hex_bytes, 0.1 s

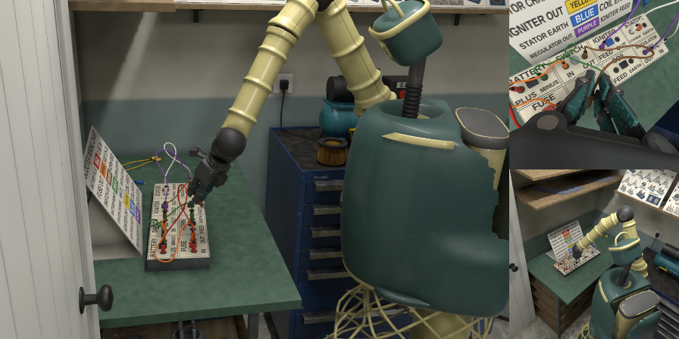R -147 661 1386, -43 83 35, 63 0 78, 11. Base. Camera 813, 1 38 92, 100 -4 0

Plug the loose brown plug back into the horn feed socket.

7CB7AC87C8578A678DEFE800800800
